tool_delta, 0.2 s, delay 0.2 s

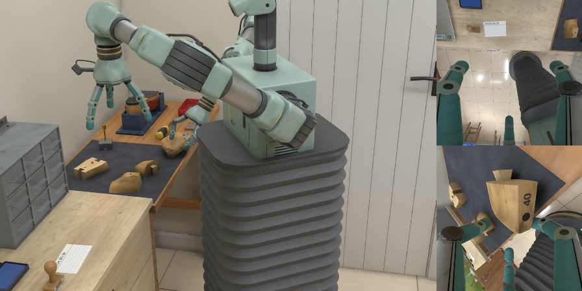R -157 937 2020, -55 78 -31, 83 49 -25, 70, tips 0 -43 147, 38 22 146, -37 21 147. L -271 568 1403, 0 100 0, -33 0 94, 142, tips 0 82 147, 71 -41 147, -71 -41 147. Base. Camera 1001, -1 43 90, 100 3 0

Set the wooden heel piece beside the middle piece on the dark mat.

R498484503493511518499t500500500i500498501m500500500 L500500500500500500500 B500500500
